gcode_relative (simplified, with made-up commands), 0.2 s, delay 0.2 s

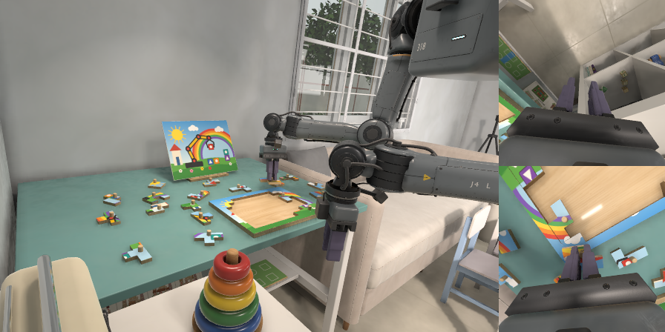R 399 -360 73, -5 17 -98, 95 32 0, 10. L 290 134 73, 0 0 -100, 0 100 0, 28. Base. Camera 482 690 408, 1 -96 -27, -100 -3 8

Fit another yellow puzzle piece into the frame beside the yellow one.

T1 G91 G1 X-3.2 Y15.7 Z-10.7 A-0.1 B0.0 C7.4 S0.0
